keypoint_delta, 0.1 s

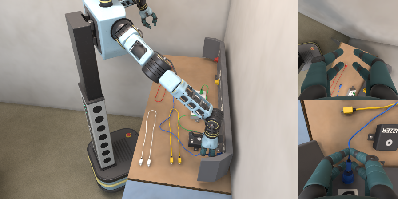R 242 980 740, -2 100 0, 14 0 99, 0, tips 19 -2 131, 19 7 131, -19 13 130, -19 -10 130. L 2 813 1702, 37 91 18, 89 -40 23, 22, tips 19 19 131, 19 -19 131, -19 -19 131, -19 19 131. Base. Camera 1062, -1 66 75, 100 2 0

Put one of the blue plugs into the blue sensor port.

R508500499500500499500500499t500534470i500452450m500452455r500546455 L500500500503498501496502499t500500499i500500500m500500500r500500500 B500500500
